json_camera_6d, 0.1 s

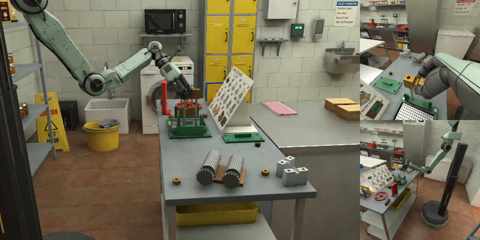R 41 -132 1508, 57 76 32, 11 32 -94, 18, tips 20 37 149, 27 74 150, 5 74 150, -16 74 145. Base. Camera 1460, 0 -94 -33
{"arm": {"position": [0.041, -0.132, 1.508], "rotation": [0.813, -0.575, -0.095, 0.113, 0.316, -0.942], "gripper": 0.018, "thumb": [0.020, 0.037, 0.149], "index": [0.027, 0.074, 0.150], "middle": [0.005, 0.074, 0.150], "ring": [-0.016, 0.074, 0.145]}, "base": [0.000, 0.000, 0.000]}

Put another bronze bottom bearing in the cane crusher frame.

{"arm": {"position": [0.040, -0.124, 1.511], "rotation": [0.815, -0.571, -0.098, 0.108, 0.316, -0.943], "gripper": 0.003, "thumb": [0.022, 0.063, 0.140], "index": [0.027, 0.058, 0.145], "middle": [0.006, 0.066, 0.147], "ring": [-0.016, 0.071, 0.144]}, "base": [0.000, 0.000, 0.000]}
